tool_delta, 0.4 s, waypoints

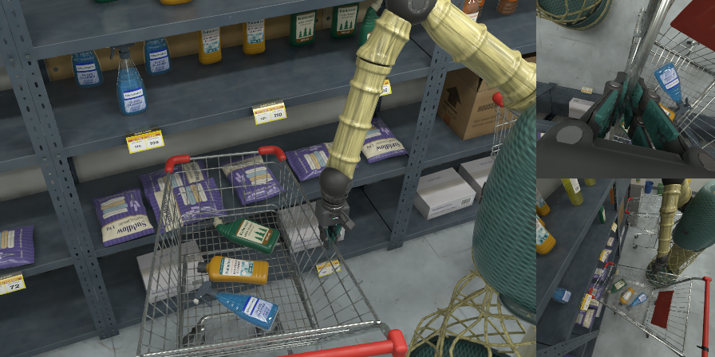R 185 1303 1116, 0 100 1, -95 0 -30, 8. Camera 1677, 1 69 72, 100 -1 0

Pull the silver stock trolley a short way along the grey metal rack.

R505490500500500496492
